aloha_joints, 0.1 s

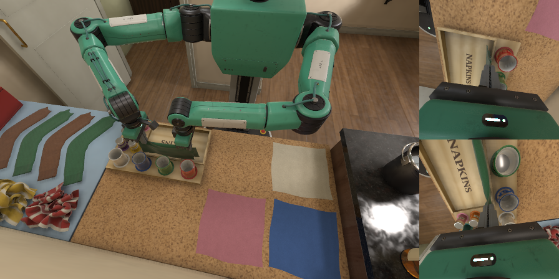R joints 98 70 -105 114 89 -82 -45, 511 -380 144, 1 0 -100, 100 -1 1, 2. L joints 88 -7 -92 79 -92 88 -4, 511 -192 145, 0 0 -100, 100 -1 0, 2. Torso joints 626. Base. Camera 872 -23 817, -51 -12 -85, -18 98 -3
[1.530, -0.130, -1.604, 1.379, -1.612, 1.533, -0.067, 0.02, 1.713, 1.214, -1.825, 1.986, 1.560, -1.435, -0.794, 0.02, 0.626, 0.000, 0.000, 0.000]

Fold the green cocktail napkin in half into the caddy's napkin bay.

[1.530, -0.130, -1.604, 1.379, -1.612, 1.533, -0.067, 0.02, 1.713, 1.214, -1.825, 1.986, 1.561, -1.435, -0.794, 0.00, 0.626, 0.000, 0.000, 0.000]
